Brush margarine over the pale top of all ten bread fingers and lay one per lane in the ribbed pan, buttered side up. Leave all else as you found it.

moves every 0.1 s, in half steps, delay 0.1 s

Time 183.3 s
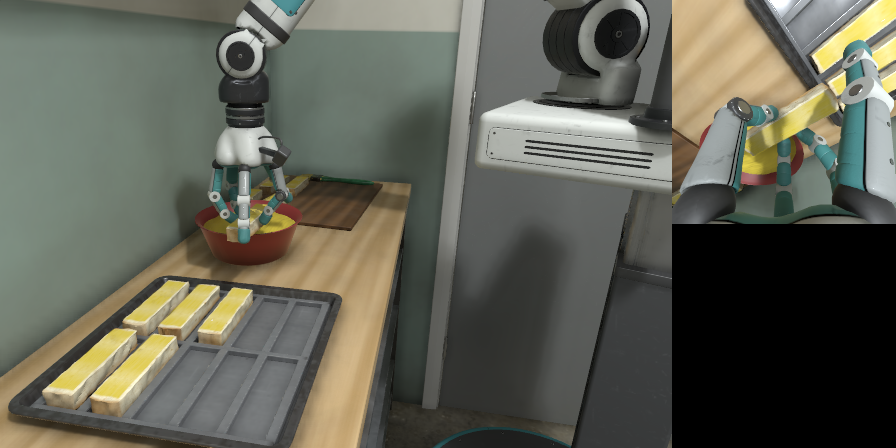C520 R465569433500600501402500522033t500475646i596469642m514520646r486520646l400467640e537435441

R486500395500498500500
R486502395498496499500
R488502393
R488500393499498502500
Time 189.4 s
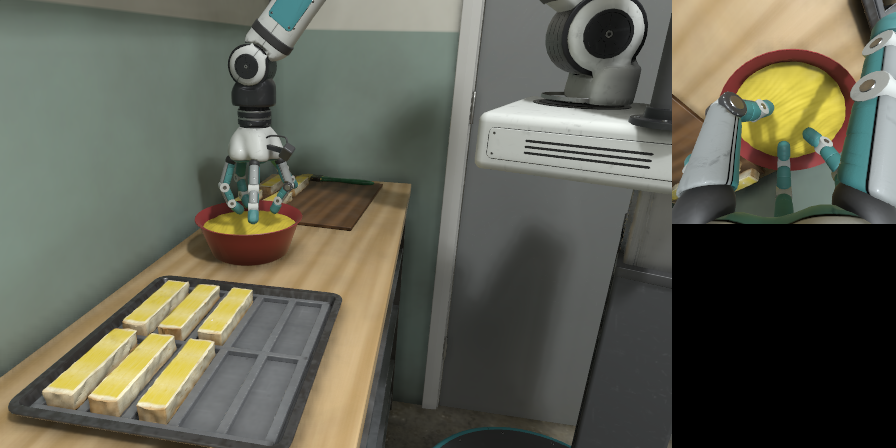C520 R465574473500600500402500521050t500467646i613464629m519527647r480527647l387463629e535437462

R513500610500502500500
R513498610
R511496611
R513498610
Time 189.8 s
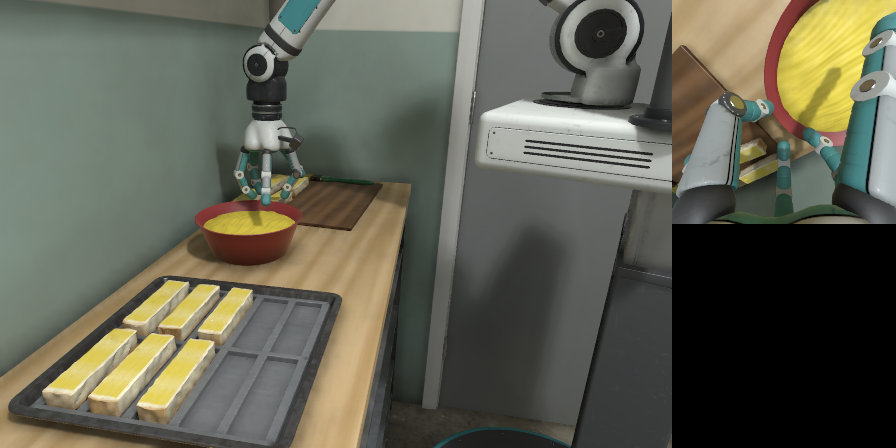C520 R467574501500600499402500522050t500467646i613464629m519527647r480527647l387463629e536439474

R513500610503502500500
R513498610
R513498610
R513498610
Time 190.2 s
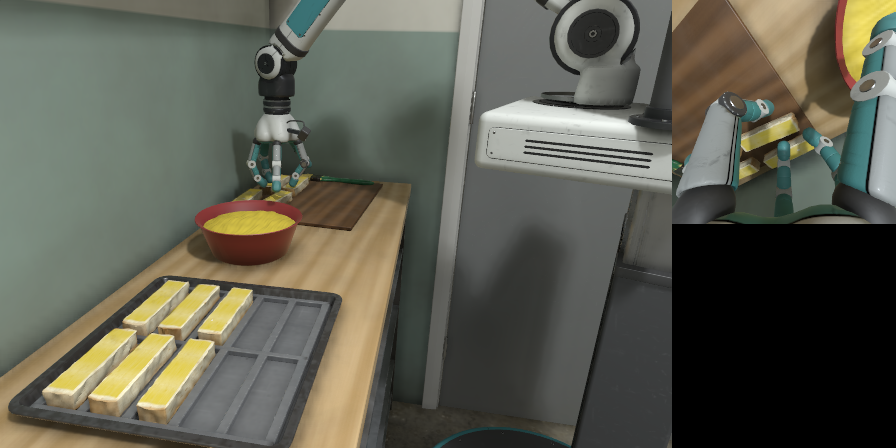C520 R469574522500600500403500522050t500467646i613464629m519527647r480527647l387463629e537444485

R513498610500502500500
R513498610
R513498610
R513500610
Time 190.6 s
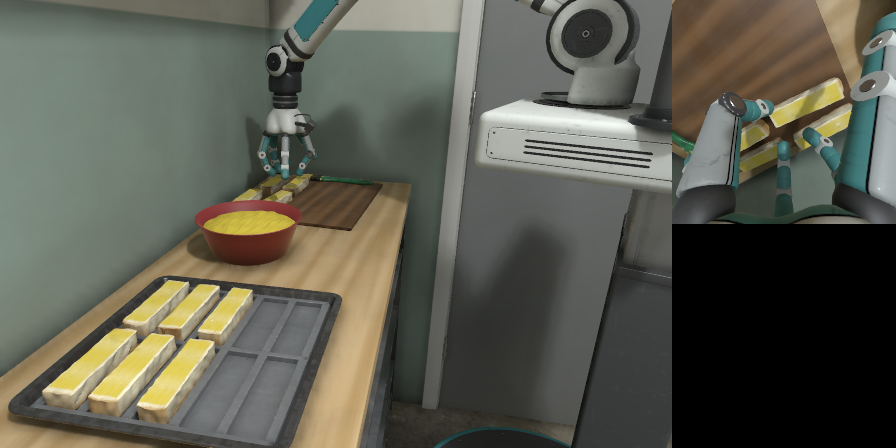C520 R471574546500600499403501523050t500467646i613464629m519527647r480527647l387463629e538452497

R511500608502502501500
R512502601
R511504590
R507518560
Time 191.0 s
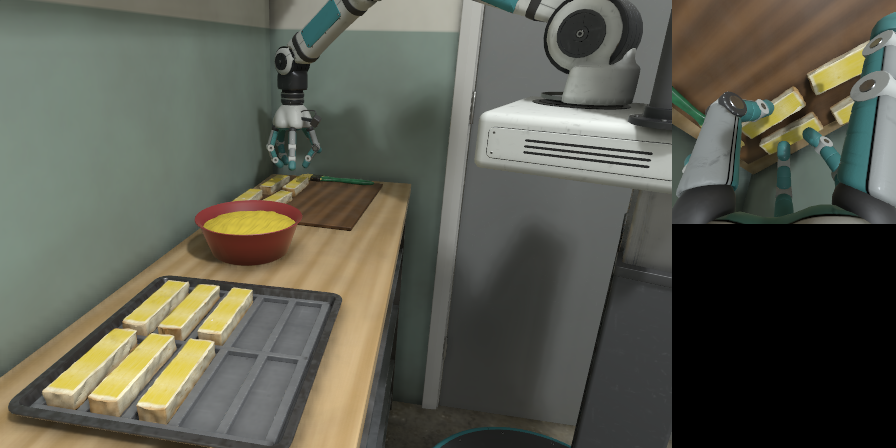C520 R473575568500600499403500524050t500467646i613464629m519527647r480527647l387463629e540464507

R504536527
R502532507
R502512501
hold
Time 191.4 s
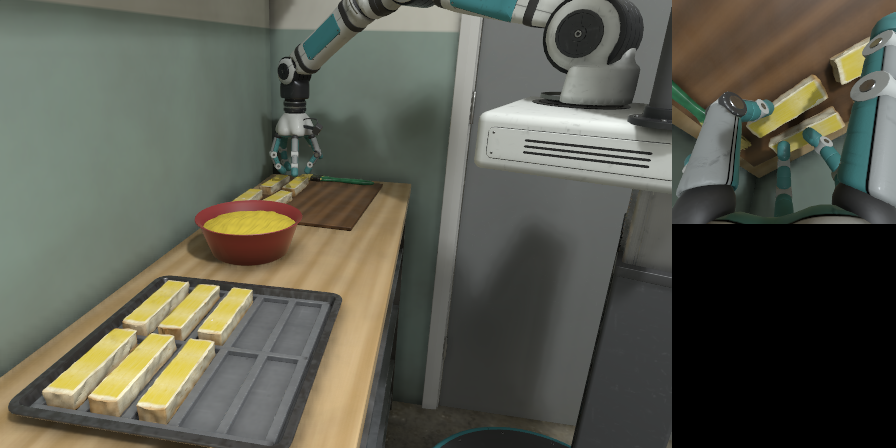C520 R473581572500600500403500524050t500467646i613464629m519527647r480527647l387463629e539470510

hold
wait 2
R501498498
R501500496
hold
